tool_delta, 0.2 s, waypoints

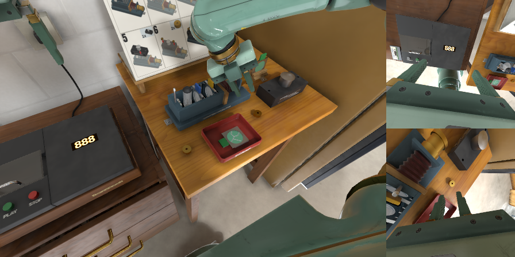R 142 344 383, 52 86 -2, 85 -52 -2, 28. L -301 189 271, 0 100 0, 89 0 45, 110. Base. Camera 454, 0 81 58, 100 0 0

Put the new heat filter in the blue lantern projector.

R547526503514490520500 L500500501 B500500500
